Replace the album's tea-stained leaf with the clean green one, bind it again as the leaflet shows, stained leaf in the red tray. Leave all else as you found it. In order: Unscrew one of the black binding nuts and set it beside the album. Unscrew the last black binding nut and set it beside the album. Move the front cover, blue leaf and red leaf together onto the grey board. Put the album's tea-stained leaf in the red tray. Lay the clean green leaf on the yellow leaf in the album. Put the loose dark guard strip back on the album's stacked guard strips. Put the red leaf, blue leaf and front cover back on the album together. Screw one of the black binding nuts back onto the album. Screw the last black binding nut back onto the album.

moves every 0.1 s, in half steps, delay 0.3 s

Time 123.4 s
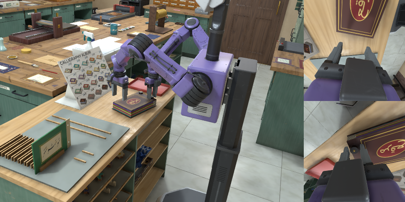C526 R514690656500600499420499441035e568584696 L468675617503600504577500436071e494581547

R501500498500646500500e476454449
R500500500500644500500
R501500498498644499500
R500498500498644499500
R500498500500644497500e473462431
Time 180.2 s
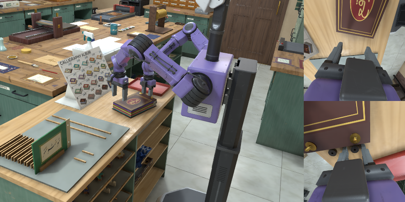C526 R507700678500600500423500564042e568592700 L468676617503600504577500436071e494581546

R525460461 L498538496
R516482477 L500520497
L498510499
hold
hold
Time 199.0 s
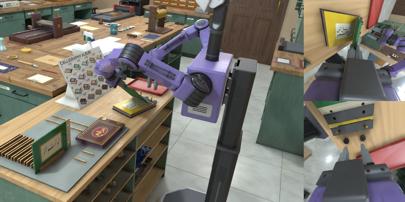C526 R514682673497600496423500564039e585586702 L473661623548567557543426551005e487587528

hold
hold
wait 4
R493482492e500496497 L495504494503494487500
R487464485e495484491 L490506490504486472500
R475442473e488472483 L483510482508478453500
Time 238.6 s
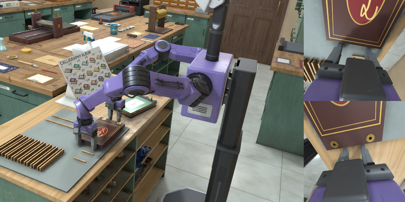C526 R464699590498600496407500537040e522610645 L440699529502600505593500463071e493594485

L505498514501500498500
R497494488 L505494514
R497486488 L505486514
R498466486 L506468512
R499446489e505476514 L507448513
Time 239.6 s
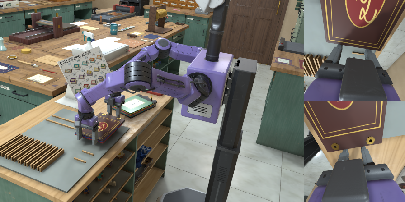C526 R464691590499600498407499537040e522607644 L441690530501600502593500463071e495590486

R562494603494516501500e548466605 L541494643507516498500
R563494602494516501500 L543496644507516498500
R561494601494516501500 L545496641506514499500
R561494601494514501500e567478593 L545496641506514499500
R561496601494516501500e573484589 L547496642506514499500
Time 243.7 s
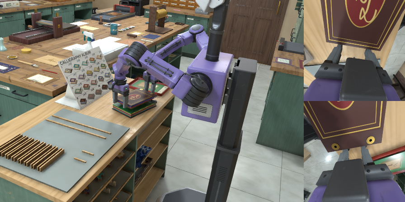C526 R510688668498600499423499564040e578596704 L469688619503600501577499436071e491591549

hold
R494496488
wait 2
R494500488 L511502511
R494504488 L511506511
R494508488 L511510511
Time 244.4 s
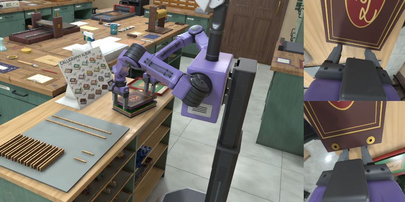C526 R510690668497600499423499564040e577596704 L469690618503600501577499436071e490592549

R493508489 L510510513
R493508489 L510512513
R495508491 L510512513
R494508488 L511510511
R496506489 L511506511
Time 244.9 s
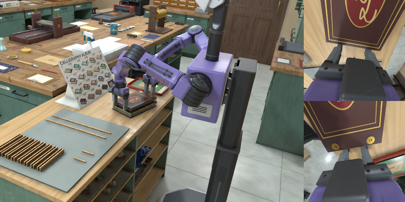C526 R510693668498600498423499564040e576597704 L469692619503600501577499436071e490594550

R498502493 L508502506
R503498500 L503500502
R506496505496500502500 L498498496
R511496509 L492494491
R516488512500500500500 L490478490
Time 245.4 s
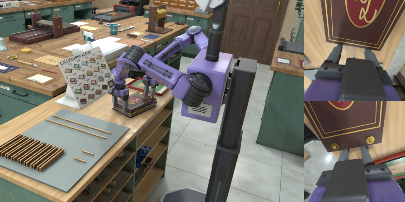C526 R511695668497600498423499564040e576598704 L469694619503600502577499436071e490595550

R520480510501500498503 L493456492
R534488496504500495500 L495424496
R547506481504500495500e518504503 L498406496
R547518475504500495500e512506504 L497412498
R535516481504500498500e508508503 L498436499
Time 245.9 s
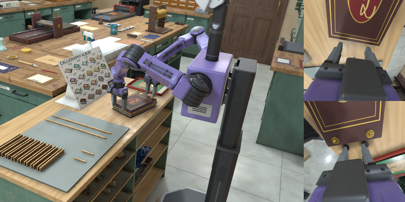C526 R513692670497600497423499564043e581598706 L468690617504600504577500436071e489593547

R517508491 L498468499
R508504496501500498500 L498488499
hold
hold
hold
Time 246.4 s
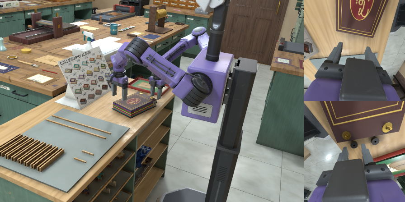C526 R521695667499600500423499564043e583599706 L468675617504600504577500436071e491584543

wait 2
R498510499
R498520499500500500497
R498532499
R500536500
R500530500
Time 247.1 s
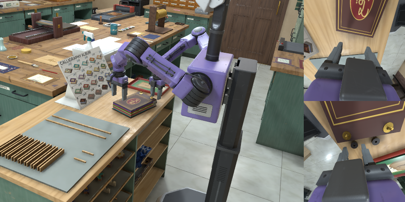C526 R521695667500600500423500564043e583599706 L468675617504600504577499436071e491584543

R500522500
hold
R500504500500500500460
R500500500
hold
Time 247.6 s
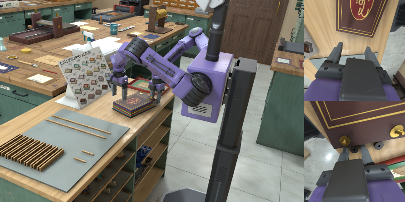C526 R521702667500600500423500564040e579600706 L468675617504600504577499436071e491584543

hold
R500496500
R500474500
R501446498e529488502
R498410493500494500500e542476502
R496394489500482500500e537478498
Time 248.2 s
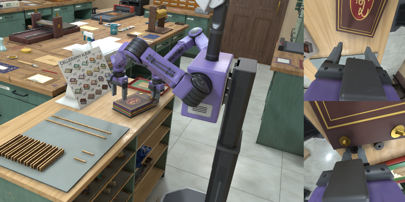C526 R521702667500600500423500564023e579600706 L468675617504600504577499436071e491584543

R494416488501444498500
R496454489500406497500
R496486492501378498500
R495496494500370500500e499518504
R496498492500368500500e498520506
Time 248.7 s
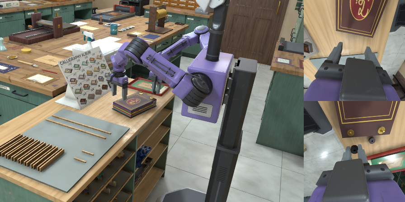C526 R520684665500600500409500541023e586596706 L468675617504600504577500436071e491584543

R496496489500368500500e496520505
R495496486499368502500
R494498488499368502500
R494500488499368502500
R494500488500368500500
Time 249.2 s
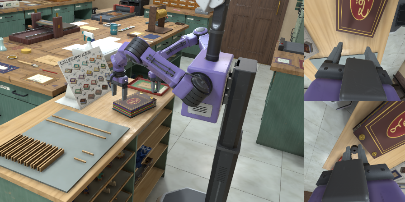C526 R519683663500600500411501454023e585599707 L468675617504600504577500436071e491584543

R495500486500368500500e490512503
R495498486500368500500e490516503
R494500488499370502500e493516502
R494500488499378502500e492512501
R495500491499404502500e493510499
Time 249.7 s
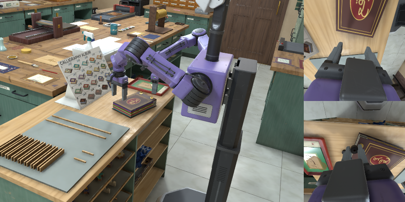C526 R518683660501600500492500400023e583601707 L468675617504600504577500436071e491584543

R498500493500432500500e494508501
R498500496500464500500
hold
hold
hold
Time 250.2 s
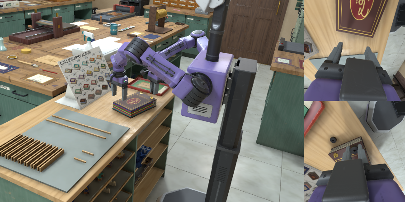C526 R517683658500600500565500424023e581604707 L468675617504600504577499436071e491584543

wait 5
R498500499
R496502495
R493504492
R493504489
R492504491
R492506491502498501500
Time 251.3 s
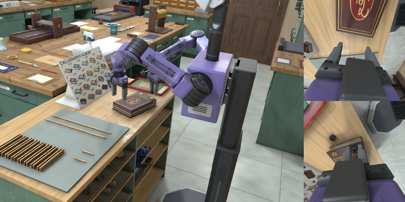C526 R517683657500600500566500425023e580604707 L468675617504600504577499436071e491584543

R493508492
R496510495
R500510497
R500512500
R500512500
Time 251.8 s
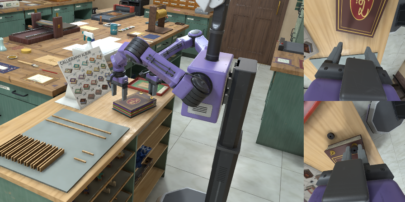C526 R515685656500600501567500425023e577603706 L468675617504600504577499436071e491584543

R500514500
R500514500
R500514500
R500510500
hold
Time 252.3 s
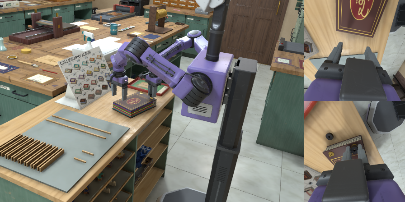C526 R515688656500600500567500425023e576604706 L468675617504600504577500436071e491584543

hold
R500502500500548500500
R500502500498596499500e497492498
R500502500498634499500
R500502500498642499500
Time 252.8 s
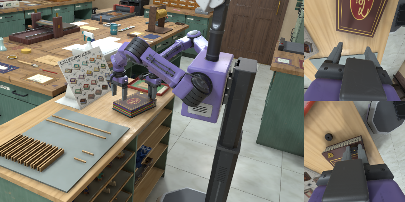C526 R515689656500600500563500422023e575604706 L468675617504600504577500436071e491584543

R500502500500642500500e496480495
R501502498500642500500
R501502498500642500500
R501502498500642500500e494482495
R501502498500640500500
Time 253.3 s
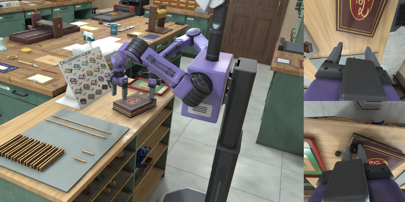C526 R515689656500600500474500403023e574601705 L468675617504600504577500436071e491584543

R501502498498640499500
R501502498498640499500
R501502498498642499500e491474488
R501502498500642500500
R501502498500642500500e491472485
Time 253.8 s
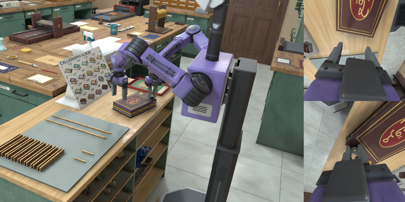C526 R515689656500600500401500487023e572595703 L468675617504600504577499436071e491584543

R501502498498640499500
R501502498498640499500e489470481
R501502498498640499500
R500502497498642499500e484466478
R500502497498642499500
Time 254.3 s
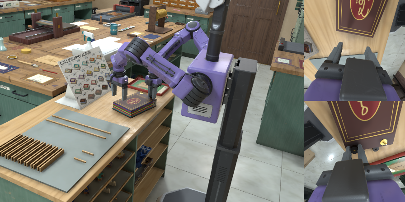C526 R515689656500600500442500581023e570588699 L468675617504600504577500436071e491584543

R500502497498642499500e482462471
R501502498498640499500
R501502498498640499500e481460463
R501502498498640499500
R501502498498640499500e477458452
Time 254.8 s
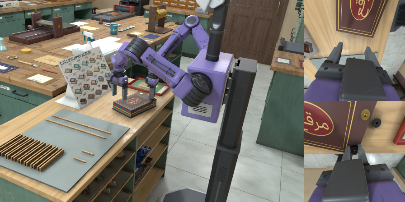C526 R515689656500600500534500594023e567581694 L468675617504600504577499436071e491584543

R501502498498642499500e474456445
R501502498500642500500e474460439
R501502498498642499500
R501502498500632497500e464454409
R501502498501592498500
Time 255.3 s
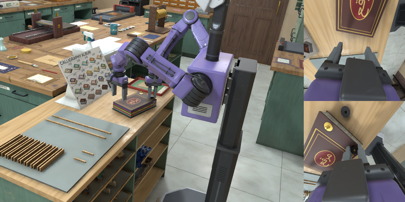C526 R515689656500600500600500504023e562569681 L468675617504600504577499436071e491584543

R501502498501546498500
hold
hold
R502500501500500500500
hold
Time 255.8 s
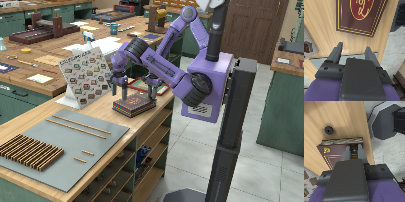C526 R515689656500600500583500444023e557563669 L468675617504600504577499436071e491584543

hold
hold
R500502500500448500512e501504508
R501502498500400500500
R500502497500362500500e517528556
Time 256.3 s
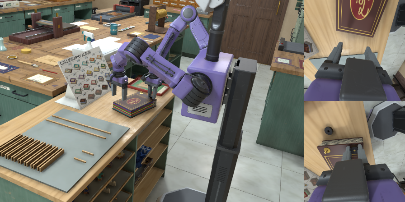C526 R515689656500600500583500444023e557563669 L468675617504600504577499436071e491584543

R500500497500356500500
R500500500500354500500e528544575
R500500500500354500500
R500500500499356502500e527550566
R498500499499356502500e525550560
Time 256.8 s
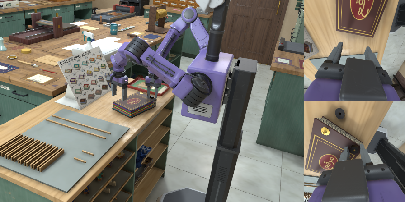C526 R515689655500600500598500520035e560566676 L468675617504600504577500436071e491584543

R500500500500356500500
R500500500502356501500e521548544
R500500500502356501500
R501500498500356500500e521548539
R500500500500356500500
